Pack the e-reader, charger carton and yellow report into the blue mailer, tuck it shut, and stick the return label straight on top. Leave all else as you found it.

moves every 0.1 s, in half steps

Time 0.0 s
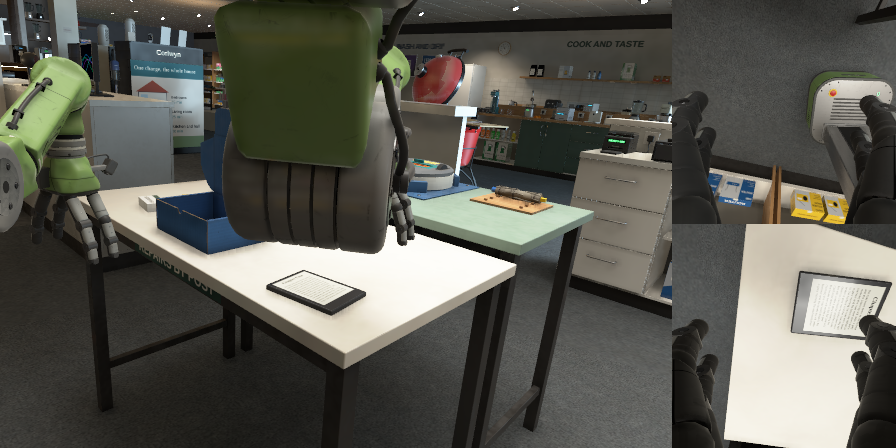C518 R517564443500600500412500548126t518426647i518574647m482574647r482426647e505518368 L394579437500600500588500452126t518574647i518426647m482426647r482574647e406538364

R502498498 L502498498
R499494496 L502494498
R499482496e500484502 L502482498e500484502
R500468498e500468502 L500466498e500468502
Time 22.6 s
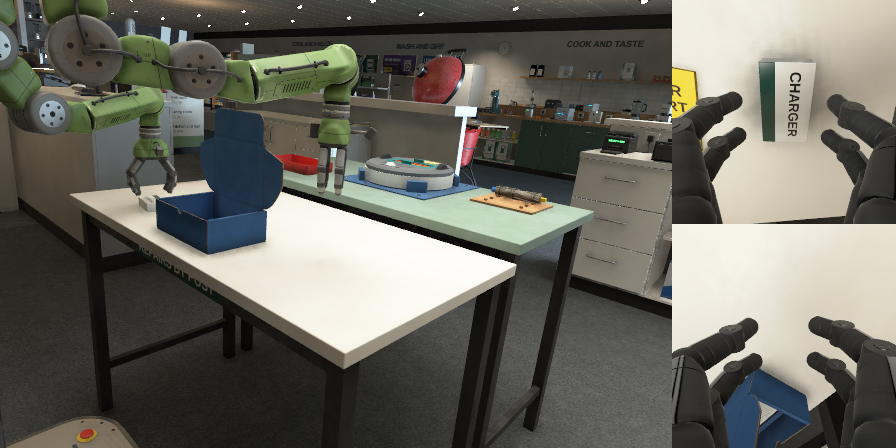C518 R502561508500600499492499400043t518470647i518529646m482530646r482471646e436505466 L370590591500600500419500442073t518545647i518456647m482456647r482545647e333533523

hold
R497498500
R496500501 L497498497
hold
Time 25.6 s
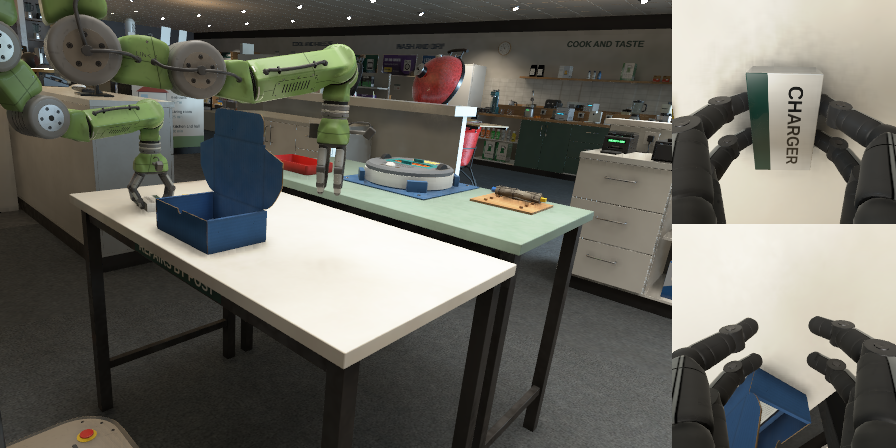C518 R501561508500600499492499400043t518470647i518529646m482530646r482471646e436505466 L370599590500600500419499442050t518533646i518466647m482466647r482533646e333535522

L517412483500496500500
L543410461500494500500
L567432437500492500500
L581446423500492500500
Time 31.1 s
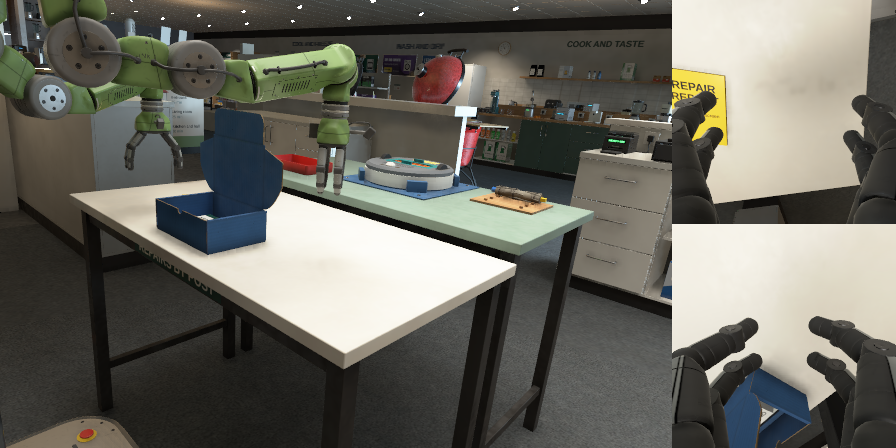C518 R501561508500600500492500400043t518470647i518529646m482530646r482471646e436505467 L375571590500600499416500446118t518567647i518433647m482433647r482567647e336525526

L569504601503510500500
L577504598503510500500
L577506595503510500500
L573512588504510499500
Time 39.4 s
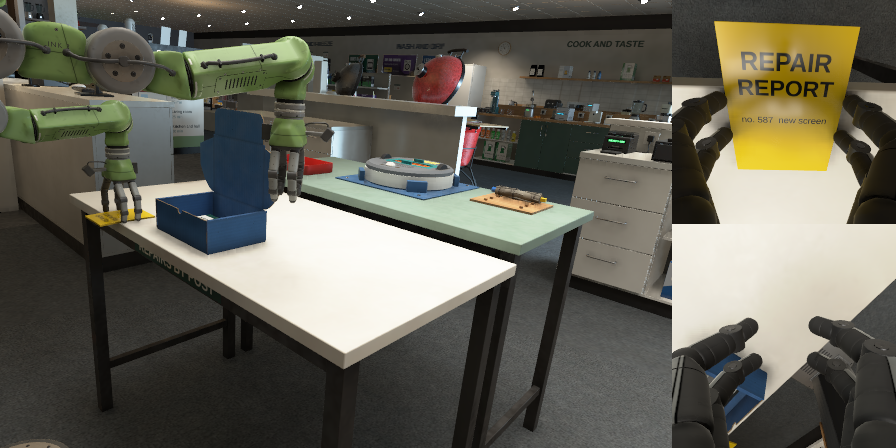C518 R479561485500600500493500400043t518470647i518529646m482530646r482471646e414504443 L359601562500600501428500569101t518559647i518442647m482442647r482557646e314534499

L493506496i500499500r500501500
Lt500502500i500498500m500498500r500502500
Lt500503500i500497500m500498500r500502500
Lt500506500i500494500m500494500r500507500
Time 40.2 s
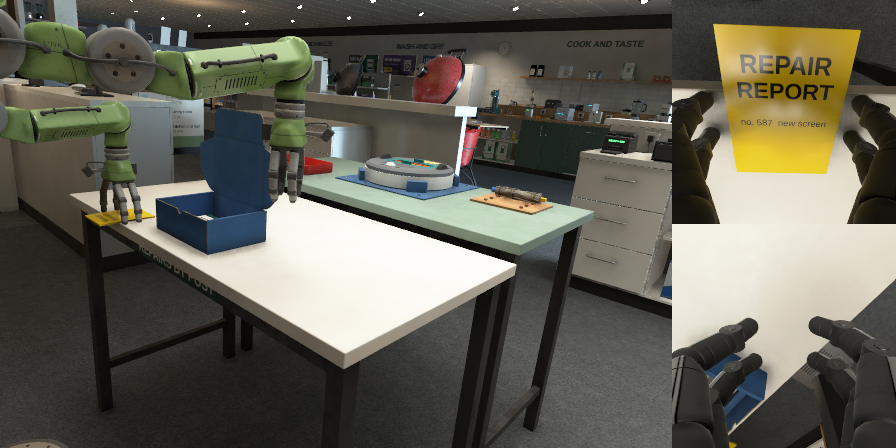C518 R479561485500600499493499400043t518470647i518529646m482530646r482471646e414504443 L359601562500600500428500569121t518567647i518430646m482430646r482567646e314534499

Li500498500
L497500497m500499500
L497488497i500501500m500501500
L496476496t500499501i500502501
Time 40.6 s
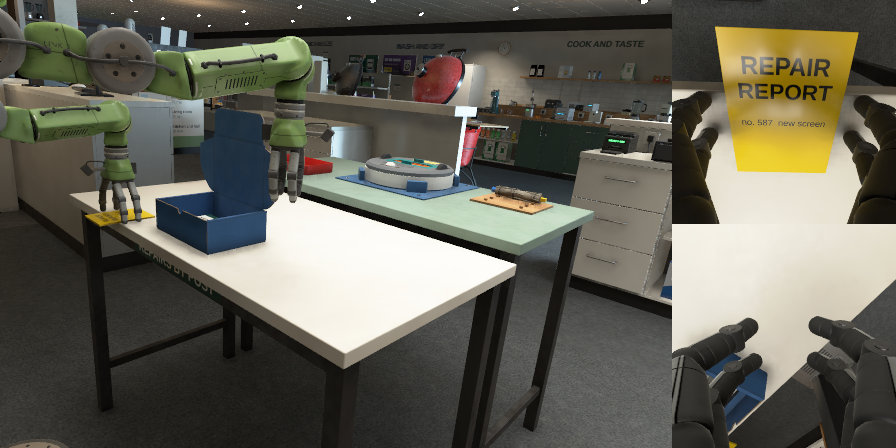C518 R479561485500600499493499400043t518470647i518529646m482530646r482471646e414504443 L358600561500600500428500569122t518569646i518430646m482429646r482567646e313534499

L483478483497500503500m500502501r500499501
L466490466493500507500t500495501i500506502m500507502r500494502
L458498457491500508500t500499500i500502500m500503500r500500501
L459500459491500508500t500499500i500503501m500504501r500496501
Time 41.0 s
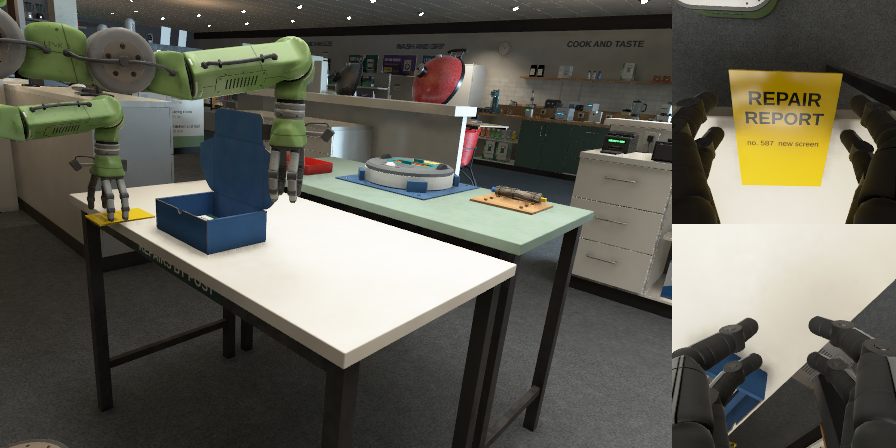C518 R479561485500600499493499400043t518470647i518529646m482530646r482471646e414504443 L352598555495600496428499569116t518565647i518434647m482434647r482565648e311533495

L475500474t500499501i500504501m500504501r500496501
L490500490t500501499i500499499m500499499r500502499
Lt500501499
Lt500502499m500497499
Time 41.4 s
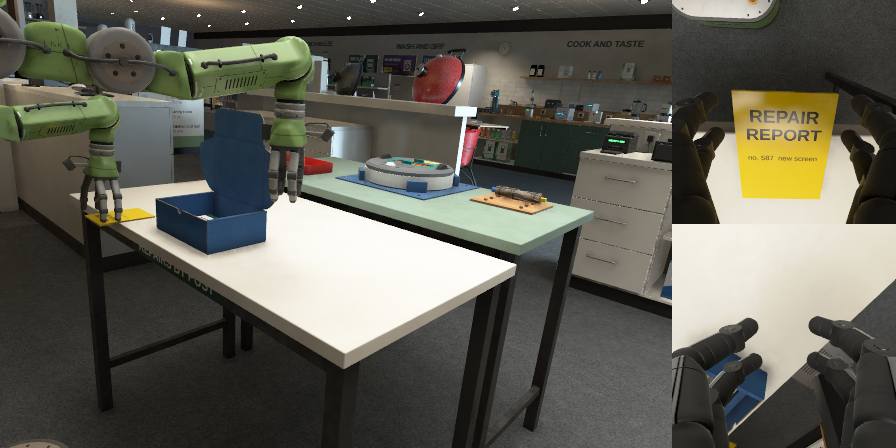C518 R479561485500600499493499400043t518470647i518529646m482530646r482471646e414504443 L350598552494600494428500569116t518566646i518434647m482434647r482566647e309533493

hold
hold
L497504497499502499500
L494508494
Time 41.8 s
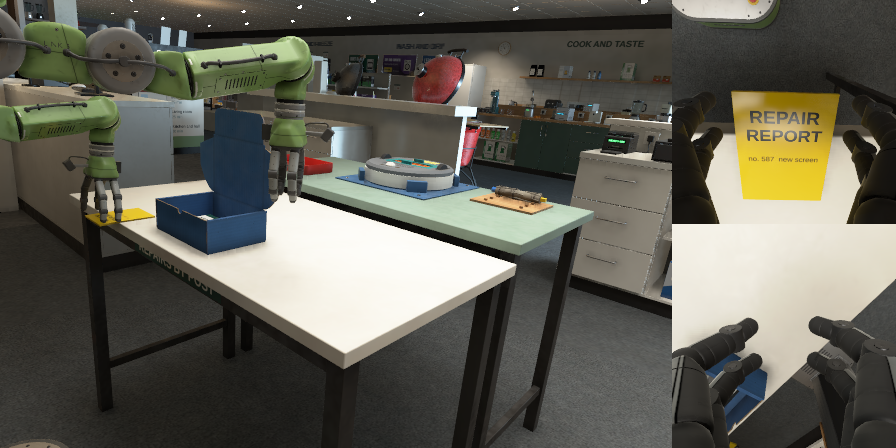C518 R479561485500600499493499400043t518470647i518529646m482530646r482471646e414504443 L350599552494600494429500570118t518567646i518433646m482432647r482567647e309533493

L496512496
L499516499
L499518499
L499516499
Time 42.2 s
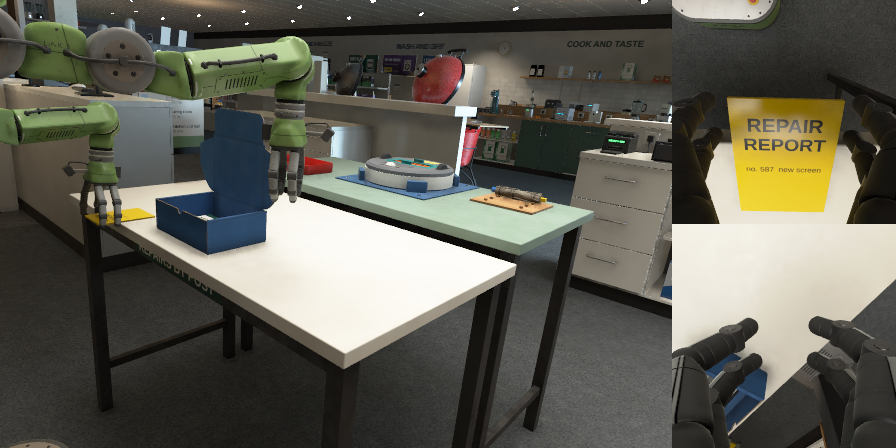C518 R479561485500600499493499400043t518470647i518529646m482530646r482471646e414504443 L349602552494600493429500570118t518567646i518433646m482432647r482567647e309534493

hold
hold
L499500499
Lt500493500i500506500m500506500r500494500
Li500511500m500511500r500489500
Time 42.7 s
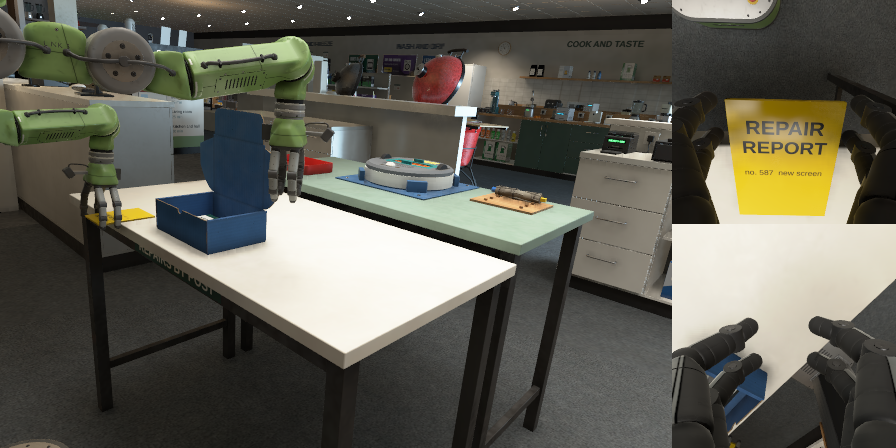C518 R479561485500600499493499400043t518470647i518529646m482530646r482471646e414504443 L349603552494600494429500570111t518564646i518436647m482436647r482564647e309534493

Li500506500m500510500r500495500
Li500505500m500505500r500495500
Li500500501m500499500r500501500
Lt500502501i500503501m500503501r500497501
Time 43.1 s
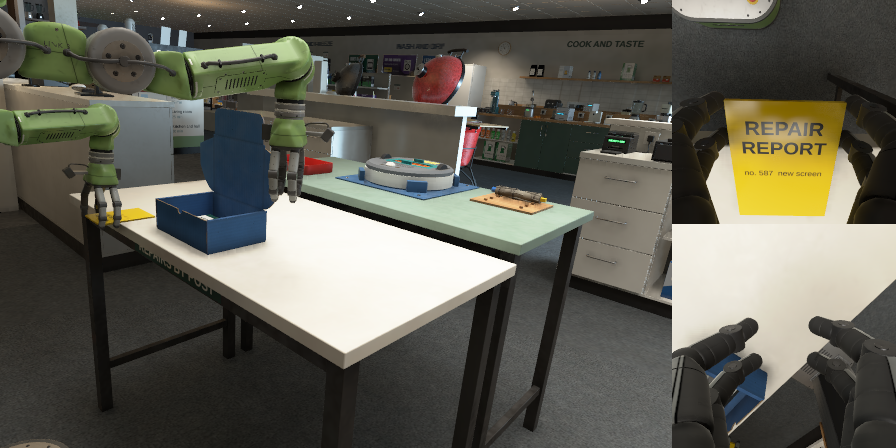C518 R479561485500600499493499400043t518470647i518529646m482530646r482471646e414504443 L349603552494600493429500570104t518561646i518440647m482441647r482560646e309534493

Lt500498501i500509501m500509501r500492501
hold
Lt500496501i500509501m500509501r500490501
Li500507500
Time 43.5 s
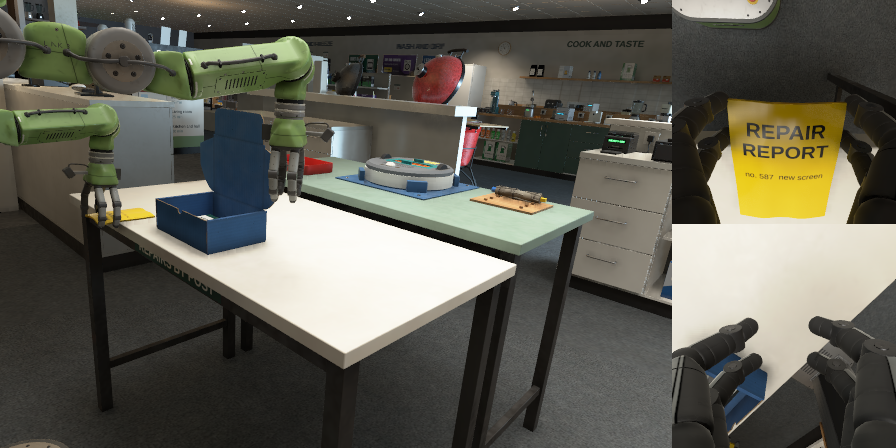C518 R479561485500600499493499400043t518470647i518529646m482530646r482471646e414504443 L349603552494600494429500570099t518560647i518445647m482445647r482559647e309534493

hold
Li500505500m500505500
hold
L499488499t500498500
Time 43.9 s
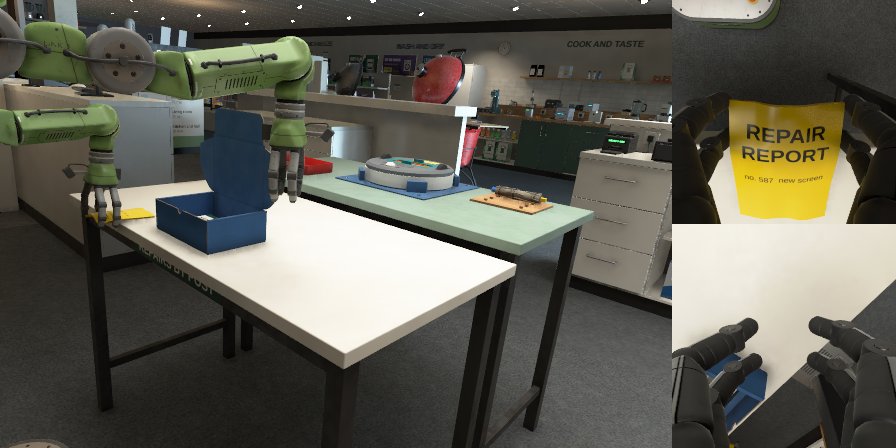C518 R479561485500600499493499400043t518470647i518529646m482530646r482471646e414504443 L349603552494600494429500570097t518559648i518446647m482447647r482558647e309534493

L499468499
L506448506501498499500
L517436517503494497500
L528430531504490496500
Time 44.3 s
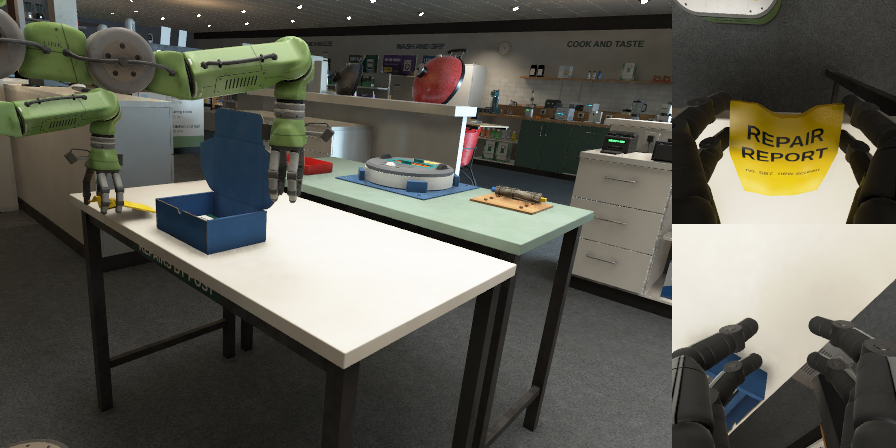C518 R479561485500600499493499400043t518470647i518529646m482530646r482471646e414504443 L352592554496600495427500568094t518558648i518447647m482446647r482557647e310532493

L539426543504486496500i500502501
L548426540506480494500t500501500r500494501
L552430530506474494500i500501500m500503500r500495500
L559438506504466496500i500502500
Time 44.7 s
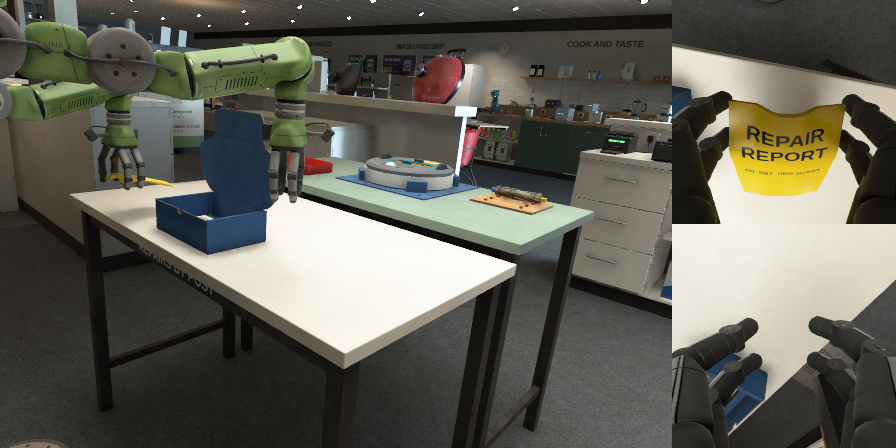C518 R479561485500600499493499400043t518470647i518529646m482530646r482471646e414504443 L362577562499600499416500555096t518559648i518447647m482446647r482557647e316526501

L570446477503454497500t500499500i500503500m500505501r500494501
L578460454501446499500i500504500
L584472446500444500500
L590482443500444500500m500505500r500493501
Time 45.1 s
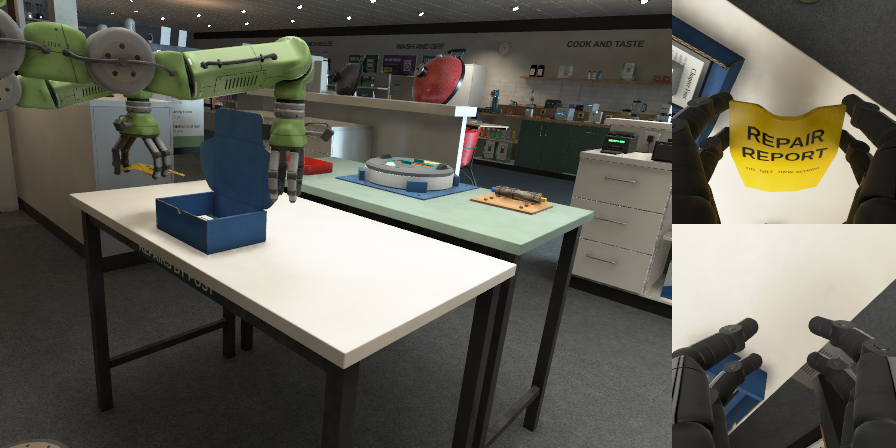C518 R479561485500600499493499400043t518470647i518529646m482530646r482471646e414504443 L380569553500600500402500519094t518558648i518448647m482446647r482557647e322520502

L594490444500444500500e548482506
L597496447499446499500e554484506
L595498449499448499500i500502500e557482506
L595500449500450497500i500501500m500503500r500495500
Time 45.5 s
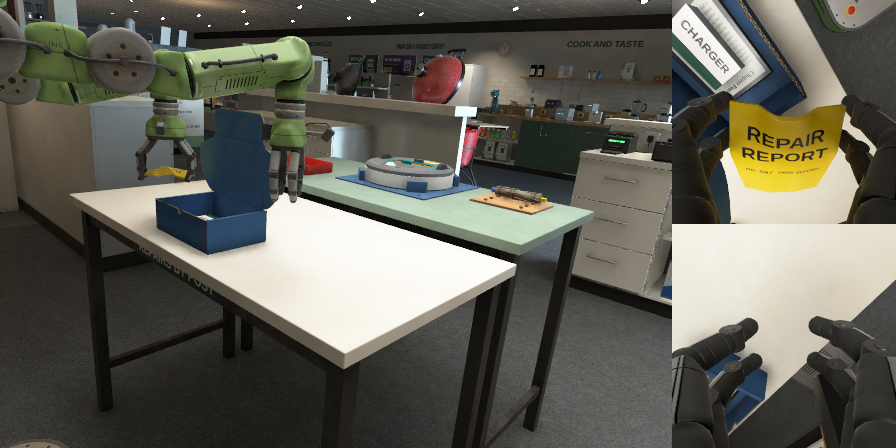C518 R479561485500600499493499400043t518470647i518529646m482530646r482471646e414504443 L401568542499600500402499480094t518558648i518448647m482447647r482557647e333516503

L597500447500450497500t500501499i500499500m500502500r500496500
L597500447500448497500t500502499m500501500r500497500
L597498447500448497500i500499500m500501500r500498500
L597500447500450497500t500502500i500499500m500500501r500498500
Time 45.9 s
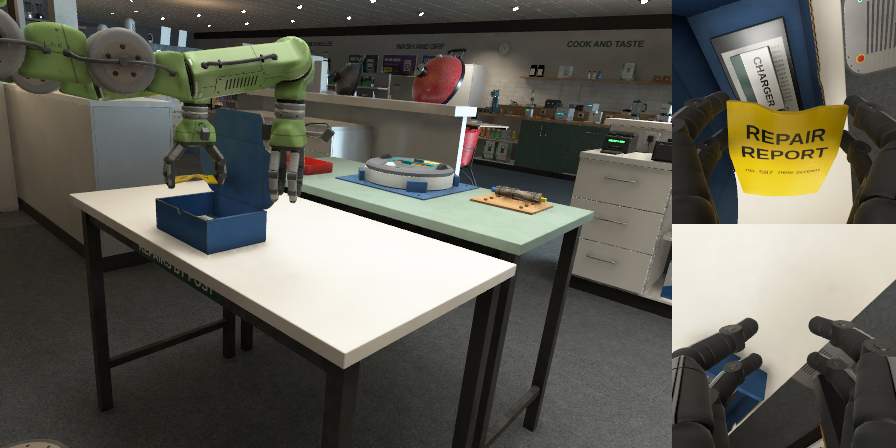C518 R479561485500600499493499400043t518470647i518529646m482530646r482471646e414504443 L422569530500600500416499446099t518560647i518445647m482445647r482558646e347510503

L598500449500450497500m500501500
L574498461500460497500t500498501i500504501m500505501r500494501
L536496482500478497500t500496501i500507501m500507501r500492502
Lm500507501
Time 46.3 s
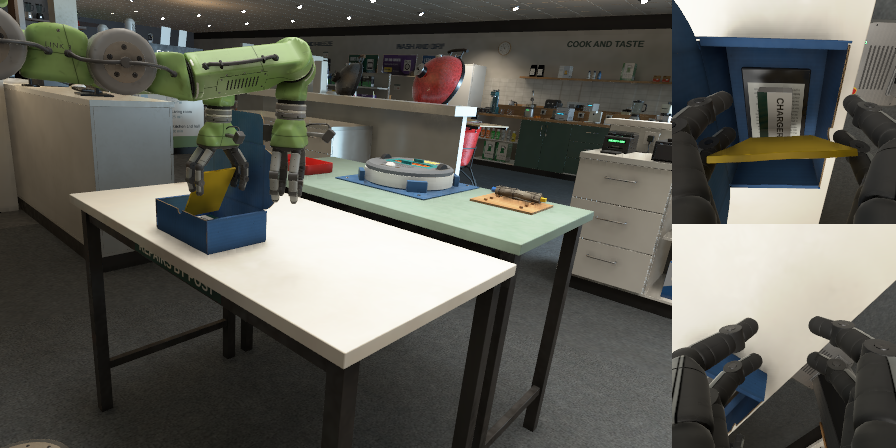C518 R479561485500600500493500400043t518470647i518529646m482530646r482471646e414504443 L435569523500600500431500428094t518559647i518448647m482447647r482555647e360503502

Lt500495500i500507500m500509500r500490501
L494498503500502500500
L496500501t500499499i500494499m500495499r500502499
Lm500492499r500505499
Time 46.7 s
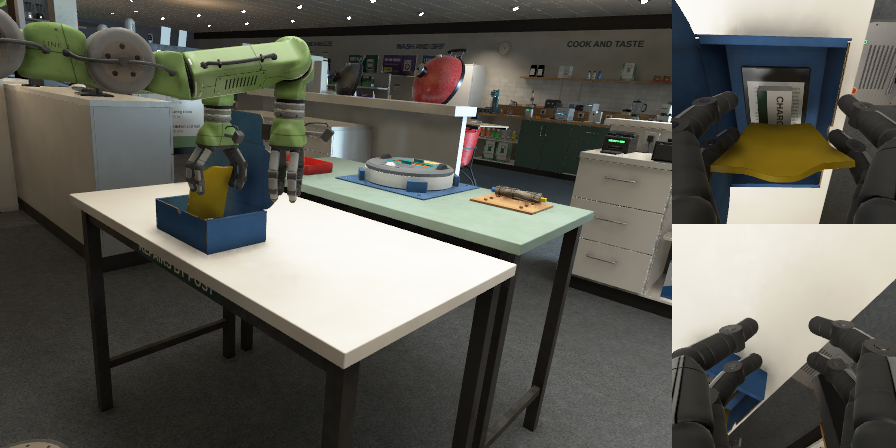C518 R479561485500600499493499400043t518470647i518529646m482530646r482471646e414504443 L434569524500600500430500428089t518555647i518450647m482447647r482554647e360503502

Lm500492499
hold
Li500498500m500500501r500501500
Lm500502501r500499500
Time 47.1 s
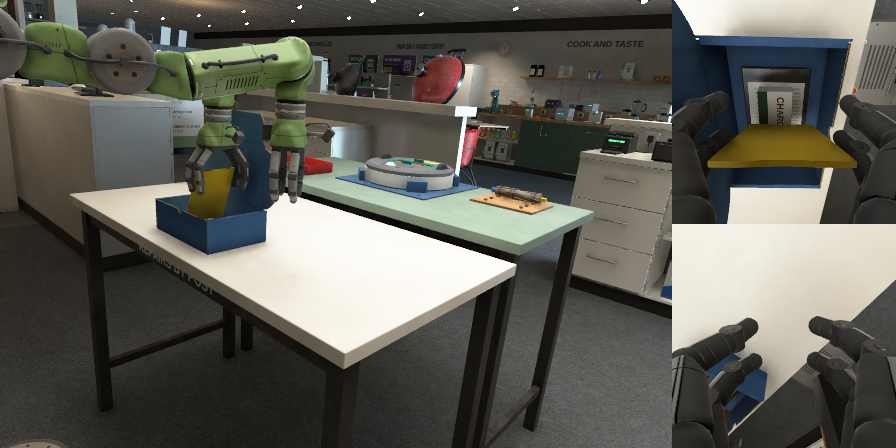C518 R479561485500600500493500400043t518470647i518529646m482530646r482471646e414504443 L434569524500600500430500428095t518556647i518444647m482442646r482557646e360503502

Lr500499500
L503504494
L510510487m500501500
L514514483
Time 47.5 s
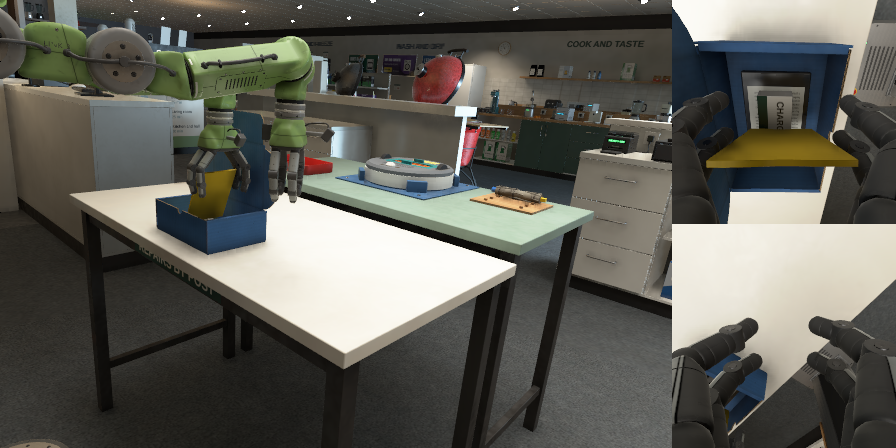C518 R479561485500600499493499400043t518470647i518529646m482530646r482471646e414504443 L436571522500600500430499428096t518556647i518444647m482444647r482556646e361503502

L516514485
L514514486
L511516489
L510518493
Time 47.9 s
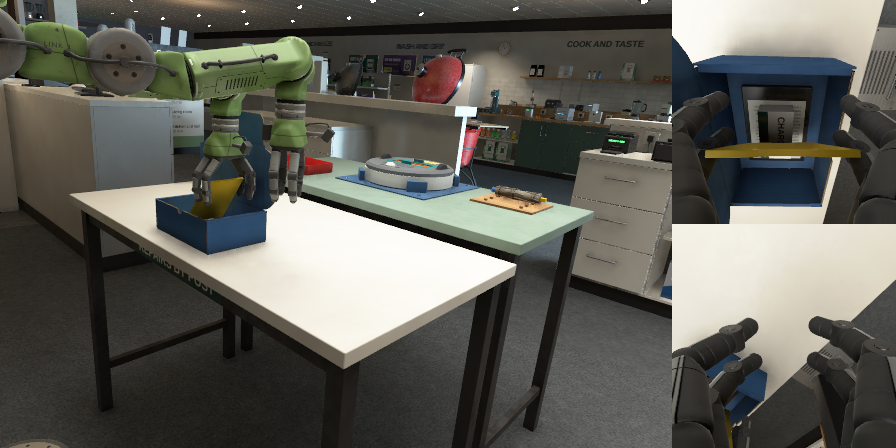C518 R479561485500600500493500400043t518470647i518529646m482530646r482471646e414504443 L440574520499600500430499428096t518556647i518444647m482444647r482556646e365502501

L507518496
L501516504
L494516508
L491516514
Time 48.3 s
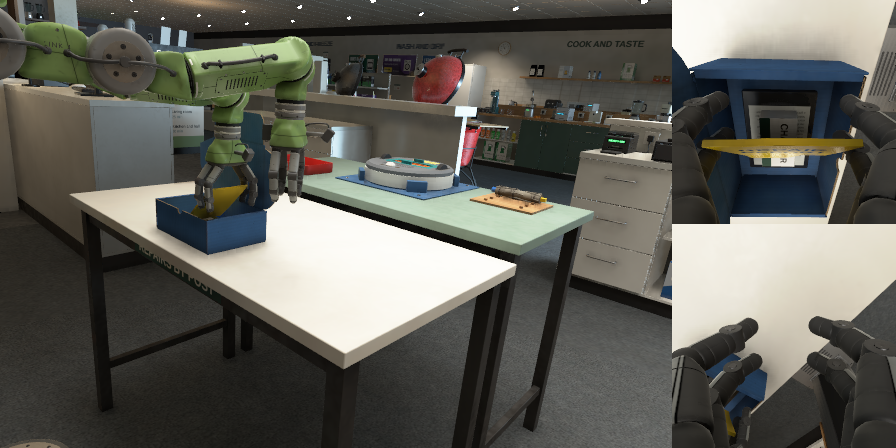C518 R479561485500600500493500400043t518470647i518529646m482530646r482471646e414504443 L440578521500600500430499428096t518556647i518444647m482444647r482556646e366503502

L490518513
L493510510501498499500
hold
hold
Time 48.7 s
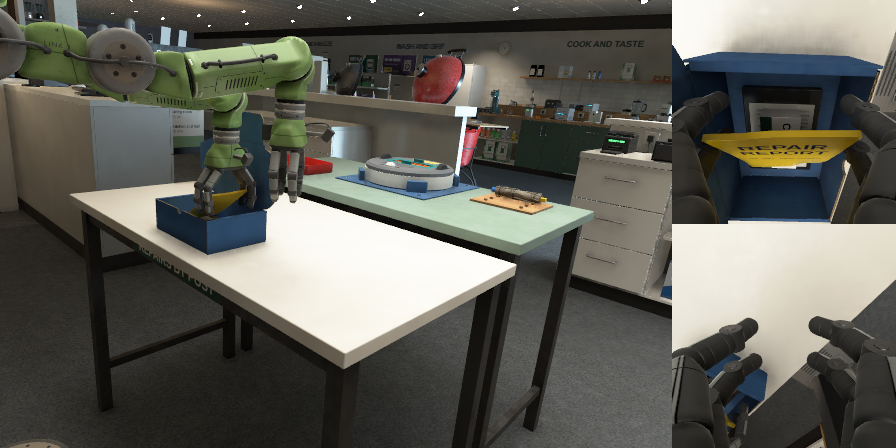C518 R479561485500600499493499400043t518470647i518529646m482530646r482471646e414504443 L440580522500600500431500428096t518556647i518444647m482444647r482556646e366504502

L497498500
hold
L494506503r500499501
L491518508
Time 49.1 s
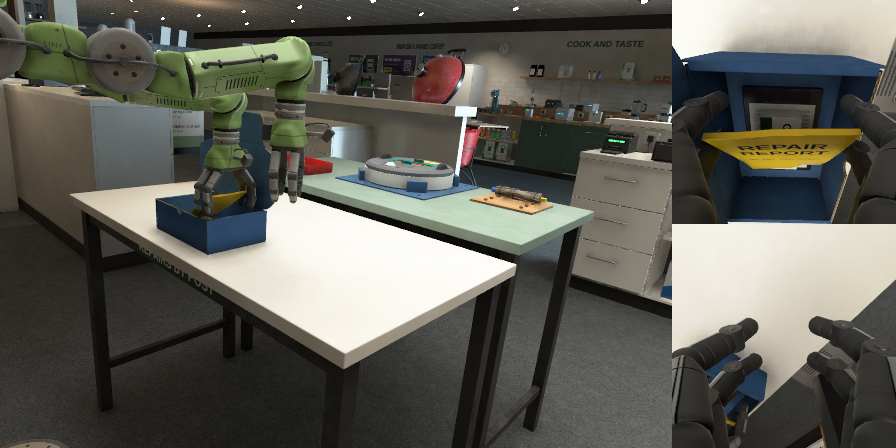C518 R479561485500600500493500400043t518470647i518529646m482530646r482471646e414504443 L439582523500600500431500428096t518556647i518444647m482444647r482557647e366504503

L489524511
L489524511
L490526510
L489526508r500498500
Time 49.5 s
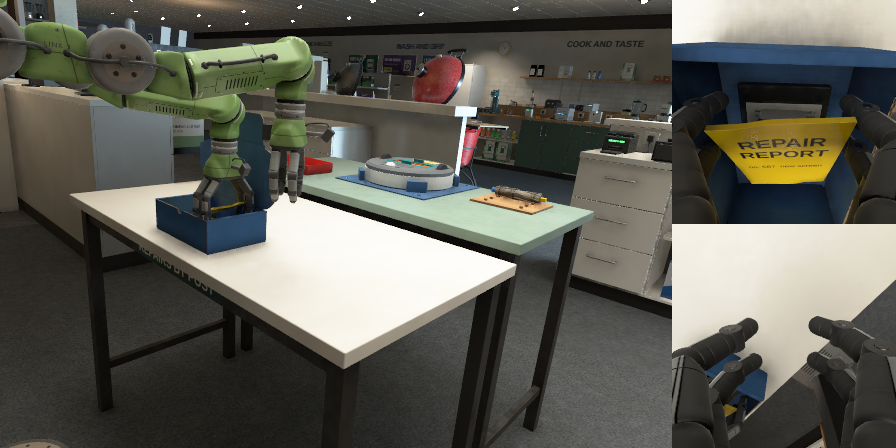C518 R479561485500600499493499400043t518470647i518529646m482530646r482471646e414504443 L438587525500600500431500428096t518556647i518444647m482444647r482556647e365506504

L490524507
L490524507
L493522504
L496520501t500502500i500498500m500499500r500501500
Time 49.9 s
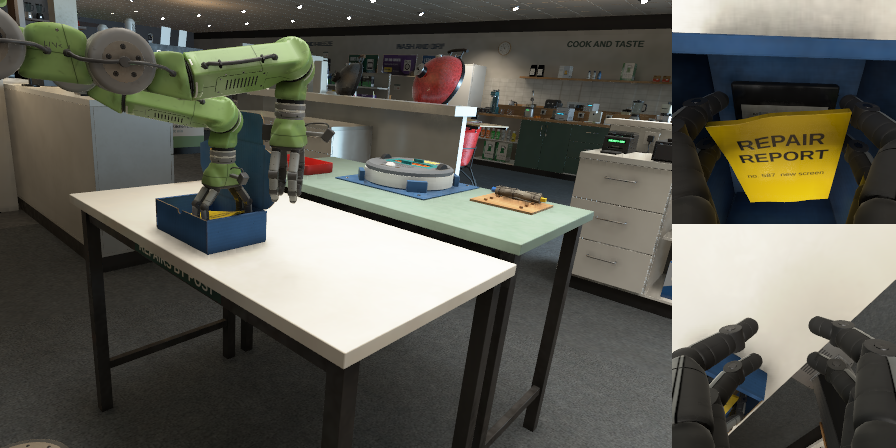C518 R479561485500600500493500400043t518470647i518529646m482530646r482471646e414504443 L437593526500600500431500428096t518556647i518444647m482444647r482556647e365507505

L494512500t500508500i500492500m500492500r500508500
L496504499t500510500i500490500m500489499r500512499
L497498500m500492500r500509499
Lt500503500
